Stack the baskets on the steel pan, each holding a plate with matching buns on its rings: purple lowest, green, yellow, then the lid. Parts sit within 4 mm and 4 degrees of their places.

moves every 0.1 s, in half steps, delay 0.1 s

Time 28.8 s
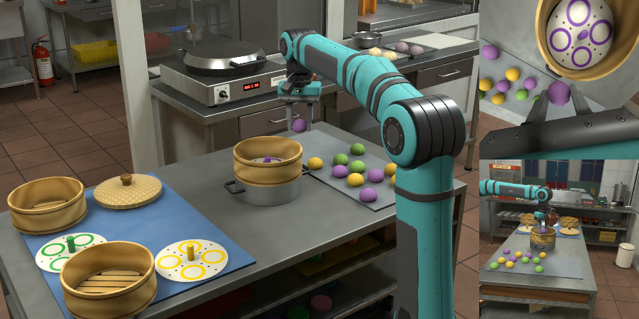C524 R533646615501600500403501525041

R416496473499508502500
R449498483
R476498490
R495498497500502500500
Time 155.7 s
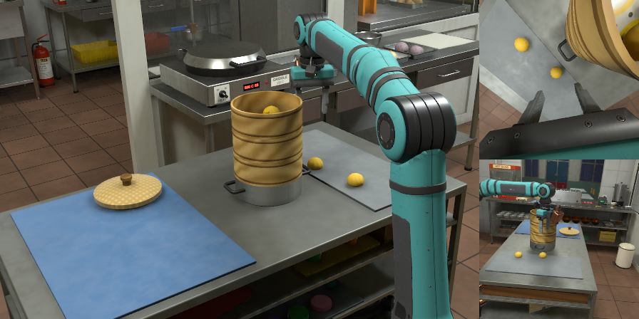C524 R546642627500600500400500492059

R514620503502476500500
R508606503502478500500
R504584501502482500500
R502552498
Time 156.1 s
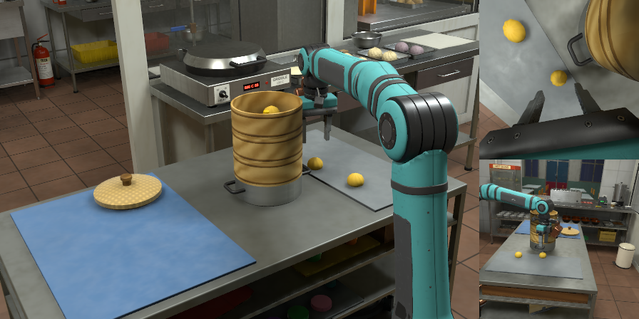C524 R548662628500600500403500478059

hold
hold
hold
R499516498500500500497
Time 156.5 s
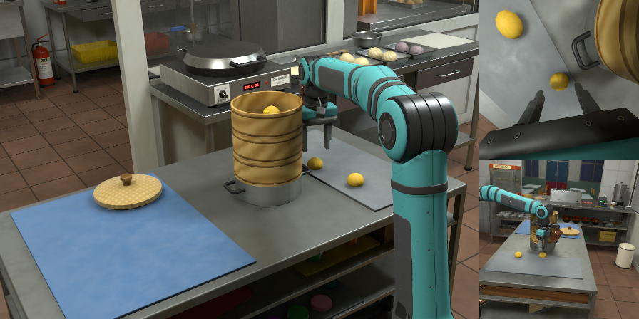C524 R548667628500600500403500475059

R499538498500500500496
R499558498
R499564498
R499552496
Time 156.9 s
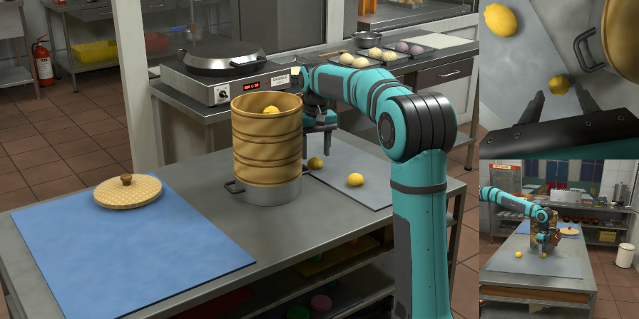C524 R548674628500600500403500475059

R501538498
R501518498500500500497
hold
R499498498500500500497
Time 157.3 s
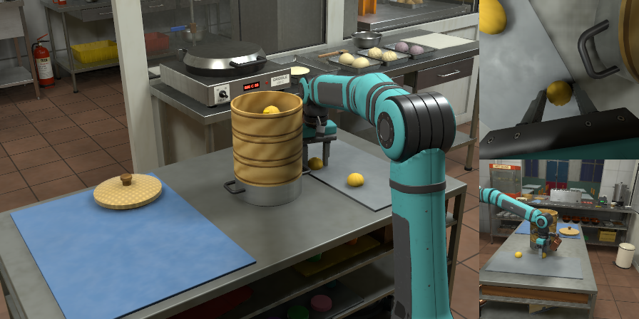C524 R548681628500600500403500475052

hold
R499496496500500500497
R501498498
R501498498500500500497
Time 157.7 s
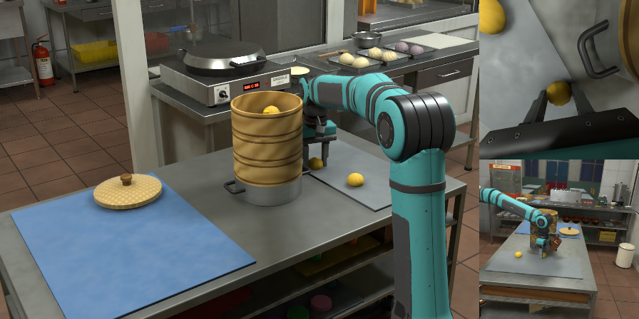C524 R548681628500600500403500475046

hold
hold
hold
R499498498502500501497
R499498498502500501496
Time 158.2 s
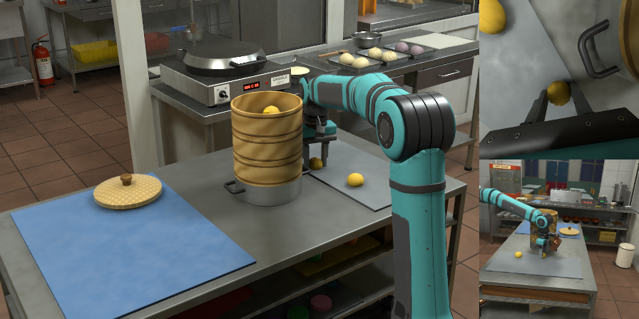C524 R548681628500600500403500475042

hold
hold
R501470496
R501440496
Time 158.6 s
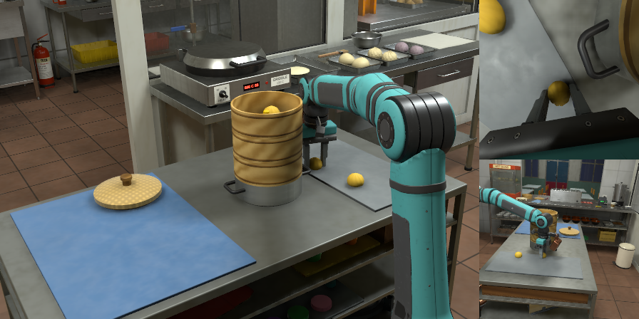C524 R548681628500600500403500475039

R501402496
R499378498
R499364498500494500500
R499360498500488500500
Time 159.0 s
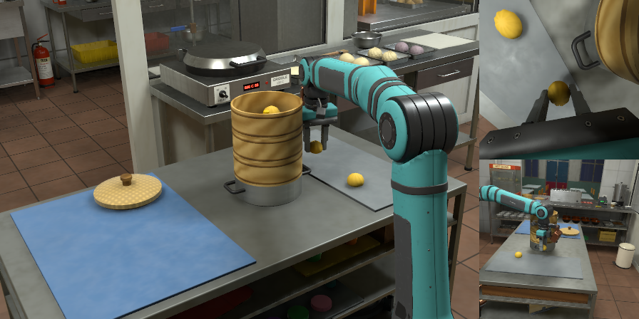C524 R548665628500600500403500475040

R496360491498476499500
R491360487500464500500
R487362477500456500500
R480364469500452500500
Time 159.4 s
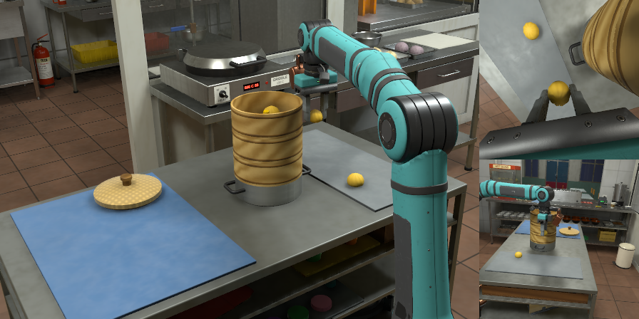C524 R547641627499600500408500460040

R471370458500452500500
R461380443500452500500
R448402427500452500500
R436426410500452500500
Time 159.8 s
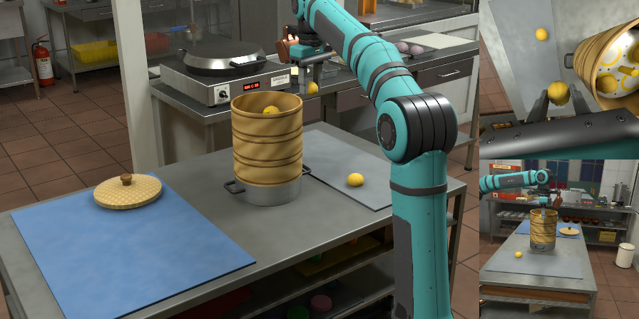C524 R541617618500600500426500433040

R428458397500454500500
R425480392500456500500
R433496403500462500500
R445502424500468500500
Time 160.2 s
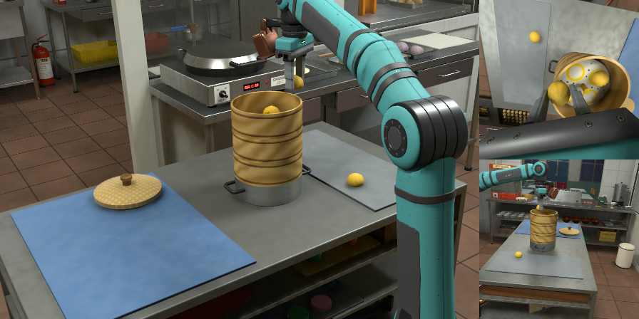C524 R529612601500600501447501415040

R468502454498480501500
R485500478
hold
hold
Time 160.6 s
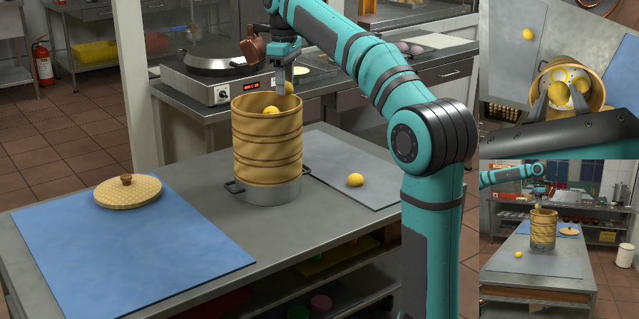C524 R524612595500600500454500411040

R501498497
R501502497
R501524497
R501550497
R501574497
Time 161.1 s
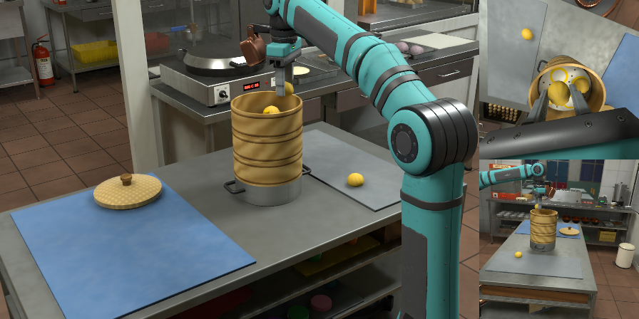C524 R524615595500600500454500411040

R501584497
R501578497
R501564497
R501544497
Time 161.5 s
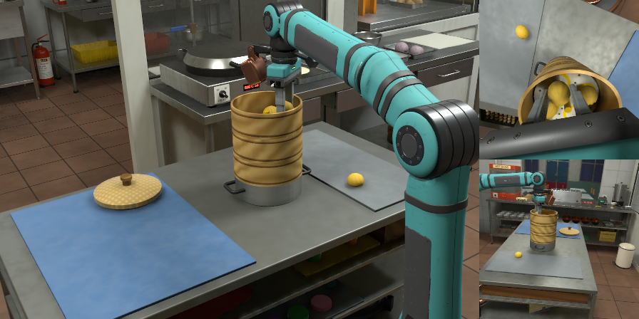C524 R524627595500600500454500411040

R501528497502500499514
hold
hold
hold
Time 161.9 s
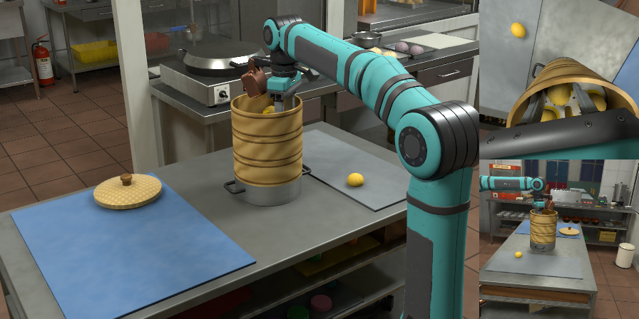C524 R524634595500600500454500411054

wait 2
R501472497
R502444499
R502410499
R506394499500500500505
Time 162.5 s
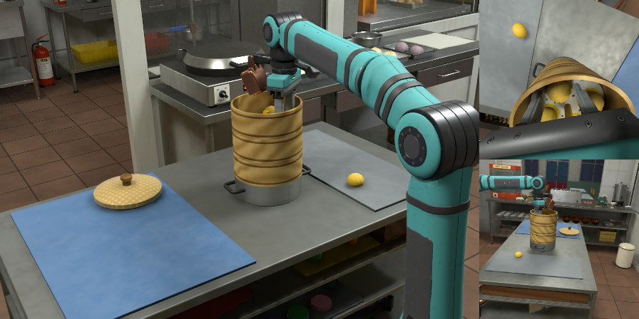C524 R524630595500600500454500411054

R521402501
R544424502
R576464504
R602498506
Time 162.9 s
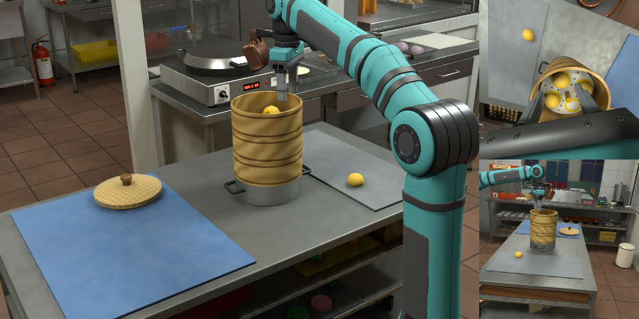C524 R529613596500600500454500411059

R614534507
R610562509
R601582509
R593592506
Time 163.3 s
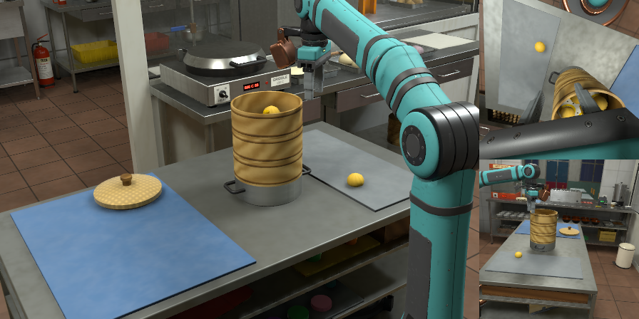C524 R545618597500600500454500411059

R586600505
R579604504
R570610505
R561614505
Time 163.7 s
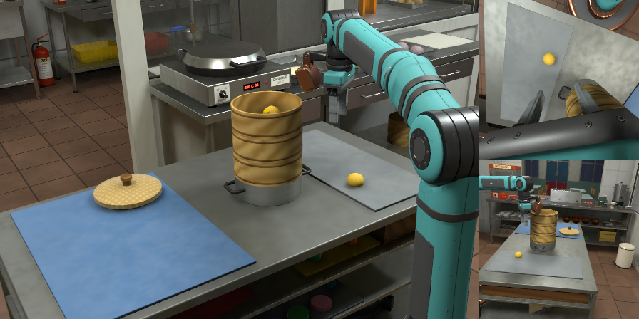C524 R561635599500600500454500411059

R550618501
R540618500
R527606500
R518586500
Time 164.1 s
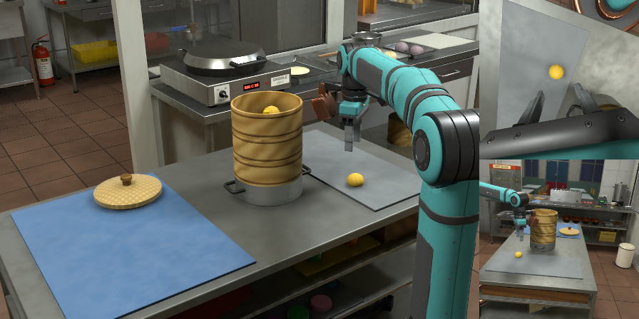C524 R570656599500600500454500411059

R508552498500500500500
hold
hold
hold
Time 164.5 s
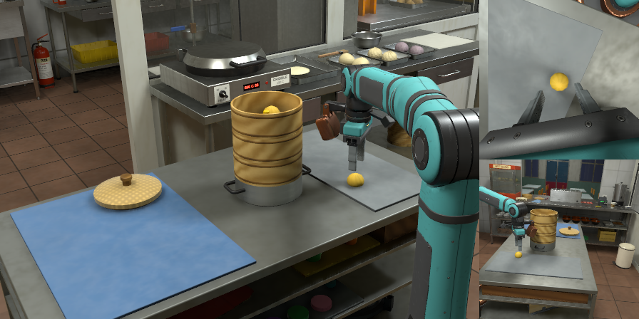C524 R573668600500600500454500411059

R501516497500500500497
R501536497
R499558498500500500497
R499562498
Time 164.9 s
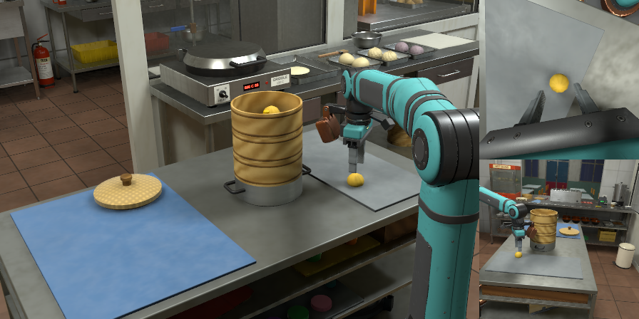C524 R573670600500600500454500411056

R499554498500500500497
R501538497
R501518497502500499497
R501506497
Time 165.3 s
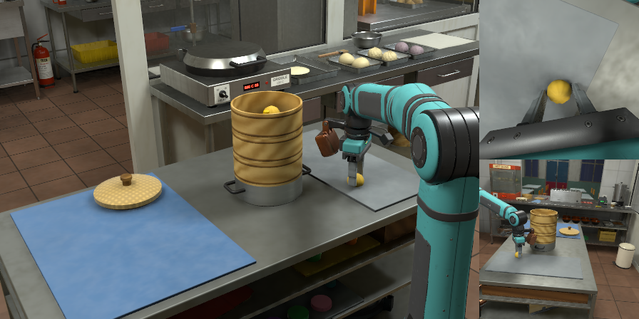C524 R573681600500600499454499411047

R499500498502500499497
R499498498
hold
hold
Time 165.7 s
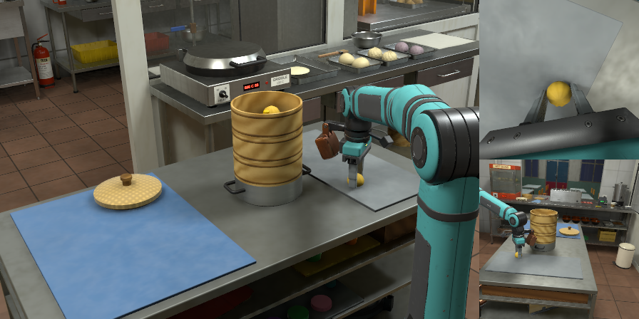C524 R573681600500600500454500411044

R500498496500500500497
R500498496500500500496
hold
R499498498
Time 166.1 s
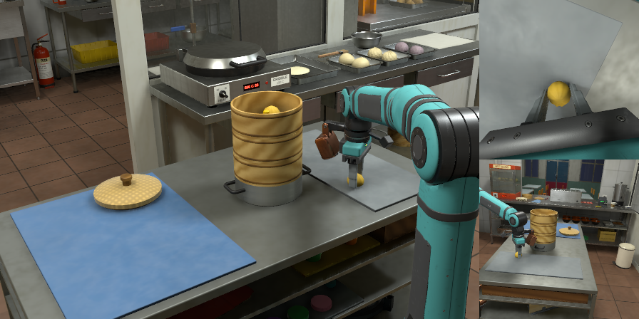C524 R573681600500600500454500411041

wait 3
R501498497500500500497
R501498497500500500496
R501498497500500500509
R499498498501500502497
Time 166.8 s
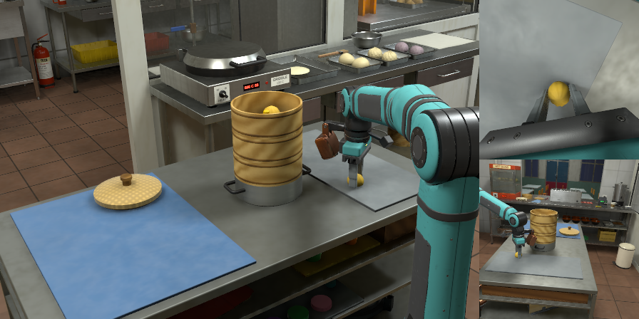C524 R573681600500600500454500411039

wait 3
R501498497
hold
hold
R501472497
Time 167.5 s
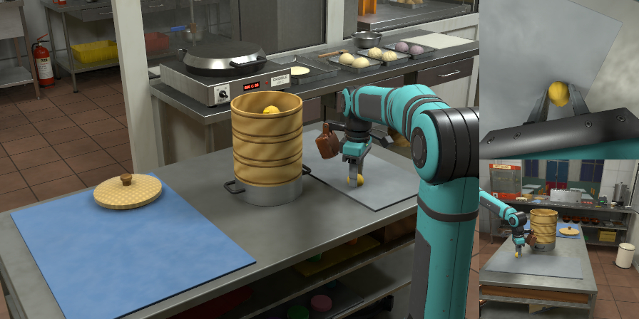C524 R573681600500600500454500411037

R499440498
R499402498
R499378498
R499366498
